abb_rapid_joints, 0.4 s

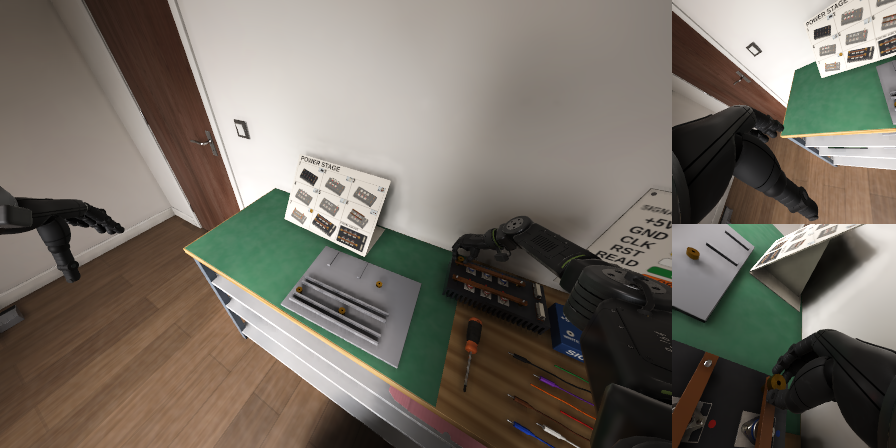R joints 64 55 -81 37 128 -53 -73, 578 -494 84, 0 0 -100, 82 57 0, 15, tips 12 24 105, 20 53 106, 6 51 107, -8 34 55, -18 33 50. L joints 156 85 -130 127 86 -80 42, 425 331 404, 0 0 -100, -100 0 0, 81, tips 13 10 103, 18 -89 104, 3 -90 105, -11 -90 102, -24 -88 86. Torso joints 836. Base. Camera 138 -11 663, 75 -10 -65, -13 -99 0
T_ROB_R: MoveAbsJ [63.6,54.5,-80.7,37.0,128.4,-52.8,-72.6], vmax, fine, tool0;
T_ROB_R: g_MoveTo 15.2;
T_ROB_R: Set_thumb [12.4,24.0,105.1];
T_ROB_R: Set_index [20.2,52.7,105.7];
T_ROB_R: Set_middle [5.6,50.8,106.6];
T_ROB_R: Set_ring [-8.5,33.5,55.2];
T_ROB_R: Set_little [-18.2,32.5,49.6];
T_ROB_L: MoveAbsJ [156.1,84.5,-129.5,127.0,85.8,-80.0,41.9], vmax, fine, tool0;
T_ROB_L: g_MoveTo 80.6;
T_ROB_L: Set_thumb [12.6,10.4,103.3];
T_ROB_L: Set_index [17.7,-89.0,104.3];
T_ROB_L: Set_middle [3.3,-89.5,105.3];
T_ROB_L: Set_ring [-10.5,-90.1,102.1];
T_ROB_L: Set_little [-23.7,-87.9,85.7];
Set_torso [836.0];
Set_base [0.0,0.0,0.0];

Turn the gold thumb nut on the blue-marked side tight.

T_ROB_R: MoveAbsJ [64.1,60.4,-85.4,50.3,122.4,-39.8,-52.0], vmax, fine, tool0;
T_ROB_R: g_MoveTo 0.0;
T_ROB_R: Set_thumb [13.4,36.9,101.2];
T_ROB_R: Set_index [19.2,47.7,103.7];
T_ROB_R: Set_middle [5.5,47.2,103.7];
T_ROB_R: Set_ring [-8.5,33.5,52.2];
T_ROB_R: Set_little [-17.6,33.1,46.7];
Set_base [0.1,0.0,0.0];
